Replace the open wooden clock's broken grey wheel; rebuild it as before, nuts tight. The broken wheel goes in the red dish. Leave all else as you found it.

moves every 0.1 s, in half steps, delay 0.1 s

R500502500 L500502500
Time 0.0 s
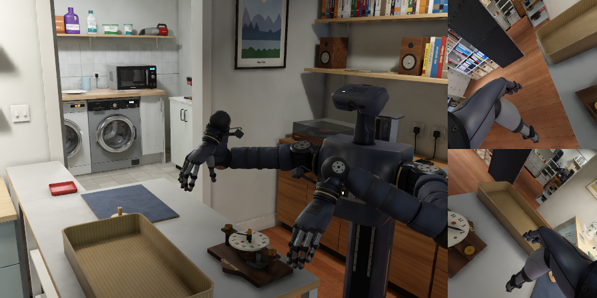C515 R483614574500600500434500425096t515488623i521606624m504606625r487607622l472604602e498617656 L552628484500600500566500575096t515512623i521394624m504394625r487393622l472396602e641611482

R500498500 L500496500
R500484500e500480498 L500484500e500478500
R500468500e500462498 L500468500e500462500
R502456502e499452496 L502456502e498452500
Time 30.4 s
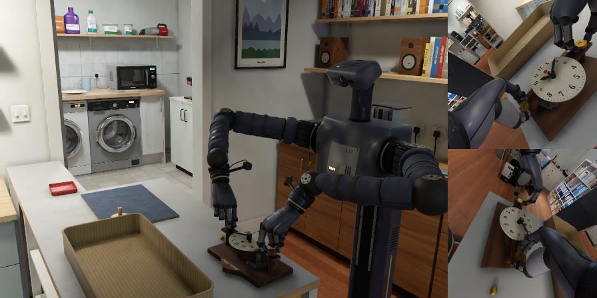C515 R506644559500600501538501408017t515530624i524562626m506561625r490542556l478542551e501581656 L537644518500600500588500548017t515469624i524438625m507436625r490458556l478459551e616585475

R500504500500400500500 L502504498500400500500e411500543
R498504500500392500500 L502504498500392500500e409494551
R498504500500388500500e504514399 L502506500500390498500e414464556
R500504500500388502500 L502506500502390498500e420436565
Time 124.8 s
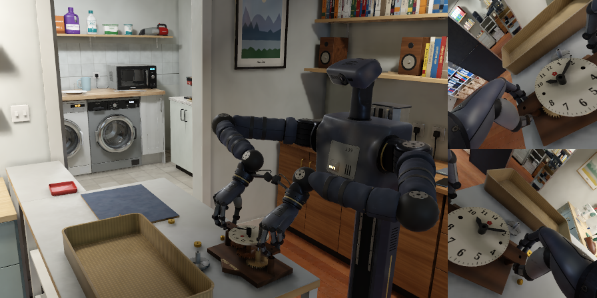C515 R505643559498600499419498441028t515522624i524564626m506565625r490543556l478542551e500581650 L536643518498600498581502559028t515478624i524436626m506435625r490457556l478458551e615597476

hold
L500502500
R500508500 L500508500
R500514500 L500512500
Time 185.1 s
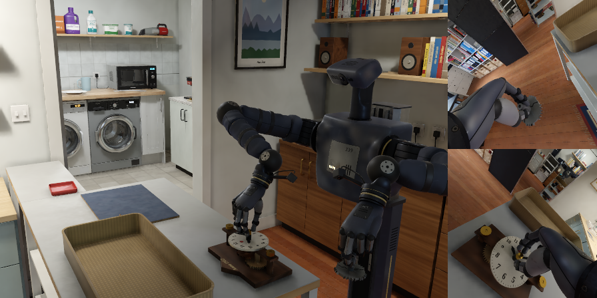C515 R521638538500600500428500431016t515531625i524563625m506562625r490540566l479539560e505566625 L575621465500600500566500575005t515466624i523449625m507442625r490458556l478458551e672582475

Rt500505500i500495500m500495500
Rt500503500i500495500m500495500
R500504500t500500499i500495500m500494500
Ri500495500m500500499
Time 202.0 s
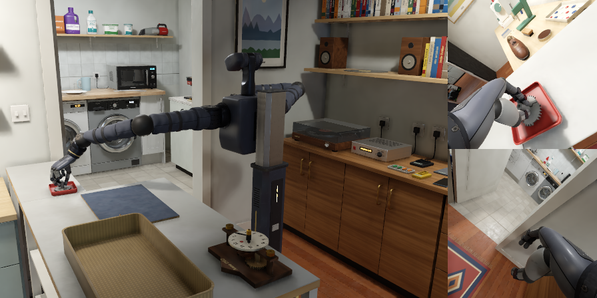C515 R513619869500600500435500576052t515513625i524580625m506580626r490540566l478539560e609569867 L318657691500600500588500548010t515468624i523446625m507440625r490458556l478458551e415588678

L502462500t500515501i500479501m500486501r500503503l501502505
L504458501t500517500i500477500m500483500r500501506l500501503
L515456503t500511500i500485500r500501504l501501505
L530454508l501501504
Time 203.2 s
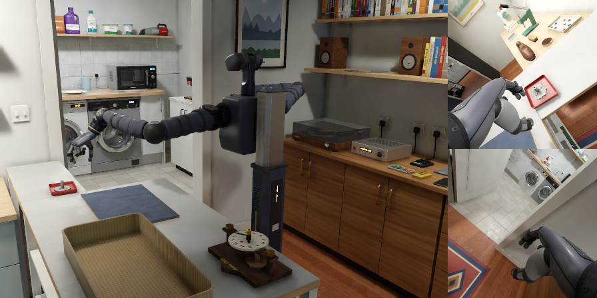C515 R513619869500600500435500576052t515513625i524580625m506580626r490540566l478539560e609569867 L342630696499600500588501548052t515487624i523420625m507420625r490460566l479460559e431592661

hold
hold
hold
hold
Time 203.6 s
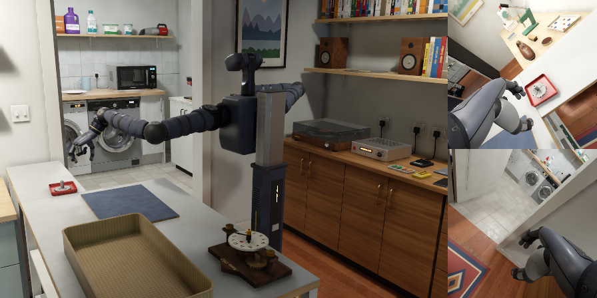C515 R513619869500600500435500576052t515513625i524580625m507580626r490540566l478539560e609569867 L343630696499600500588500548052t515487624i523420625m507420625r490460566l479460559e431592661

hold
hold
hold
hold
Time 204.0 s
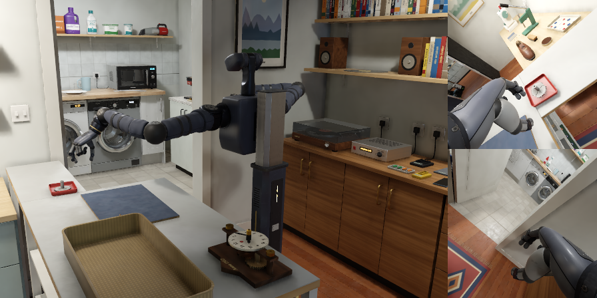C515 R513619869500600500435500576052t515513625i524580625m506580626r490540566l478539560e609569867 L343630696500600500588500548052t515487624i523420625m507420625r490460566l479460559e431592661

hold
hold
hold
hold
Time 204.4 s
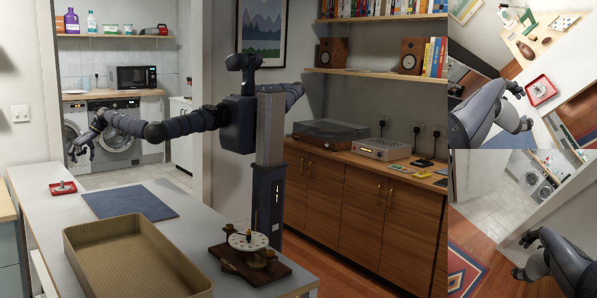C515 R513619869500600500435500576052t515513625i524580625m507580626r490540566l478539560e609569867 L343630696500600500588500548052t515487624i523420625m507420625r490460566l479460559e431592661

done
